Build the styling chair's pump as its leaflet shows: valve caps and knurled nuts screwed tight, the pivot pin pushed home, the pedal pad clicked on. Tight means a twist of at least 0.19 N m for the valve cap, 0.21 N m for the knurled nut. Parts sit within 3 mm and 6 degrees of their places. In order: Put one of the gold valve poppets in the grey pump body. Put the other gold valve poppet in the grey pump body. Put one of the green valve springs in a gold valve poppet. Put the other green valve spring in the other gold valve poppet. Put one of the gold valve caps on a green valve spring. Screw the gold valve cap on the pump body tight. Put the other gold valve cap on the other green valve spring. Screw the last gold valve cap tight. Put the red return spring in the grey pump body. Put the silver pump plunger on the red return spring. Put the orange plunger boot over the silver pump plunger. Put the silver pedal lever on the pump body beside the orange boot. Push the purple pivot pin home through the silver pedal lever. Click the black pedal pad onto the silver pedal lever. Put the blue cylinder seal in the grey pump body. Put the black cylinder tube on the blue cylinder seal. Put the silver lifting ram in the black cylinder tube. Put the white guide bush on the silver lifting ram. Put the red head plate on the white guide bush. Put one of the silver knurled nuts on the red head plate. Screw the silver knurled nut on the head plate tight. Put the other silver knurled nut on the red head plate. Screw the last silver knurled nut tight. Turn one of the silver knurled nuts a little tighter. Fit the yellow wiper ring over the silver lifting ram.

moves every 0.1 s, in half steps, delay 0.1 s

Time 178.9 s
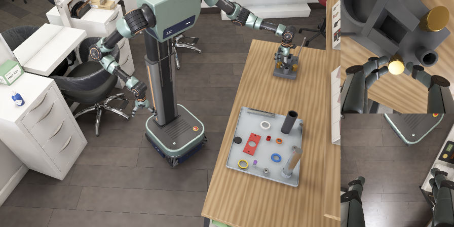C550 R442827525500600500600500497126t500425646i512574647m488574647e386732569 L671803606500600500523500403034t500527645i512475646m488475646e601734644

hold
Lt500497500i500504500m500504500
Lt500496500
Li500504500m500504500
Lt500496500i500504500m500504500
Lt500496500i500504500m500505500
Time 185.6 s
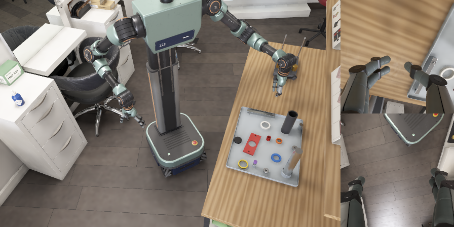C550 R421827508500600500596500472126t500425646i512574647m488574647e378732564 L644797526500600500487500401027t500523646i512479647m488478647e602737594

B534474446
B525482461
B516489477
hold
hold
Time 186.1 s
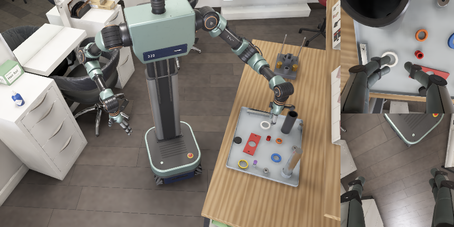C550 R404828500500600500590500456126t500425646i512574647m488574647e372732563 L626796479500600501470501405027t500523646i512479647m488478647e597737554

hold
hold
hold
hold
hold
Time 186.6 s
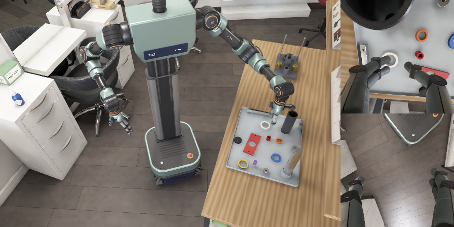C550 R405827501500600500590500456126t500425646i512574647m488574647e372732563 L627797481500600500470500405027t500523646i512479647m488478647e597737554

hold
hold
hold
L496504491500494500500
L491512476500486500500
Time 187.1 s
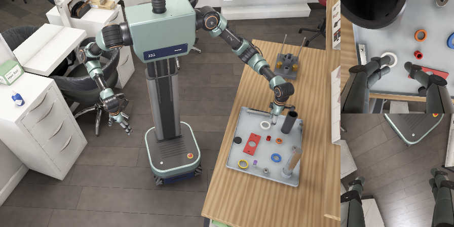C550 R405827500500600500590500456126t500425646i512574647m488574647e372732563 L627797480500600500470500405027t500523646i512479647m488478647e597737554

L486520464500478500500
L484526456500472500500
L484528452500470500500
L484526452498472499500
L487520463499478497500
